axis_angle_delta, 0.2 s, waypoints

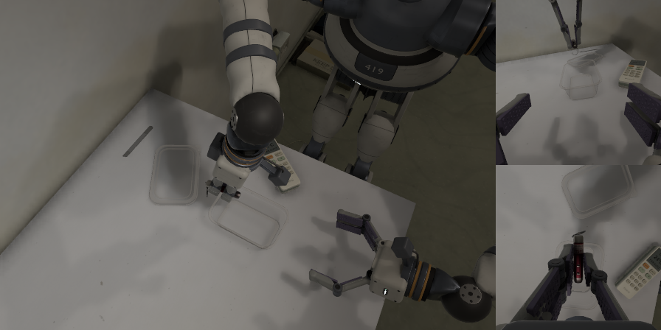R 522 -149 126, 2 -23 -97, -100 -8 0, 13. L 523 57 89, -1 -97 -24, -99 4 -15, 120. Camera 805 33 743, -47 -23 -85, -47 88 2

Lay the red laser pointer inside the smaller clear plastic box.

right position: -0.1 2.9 -0.1; rotation: 0.14 0.01 -0.99 3.8; gripper: 0.0
left position: 0.0 0.0 0.0
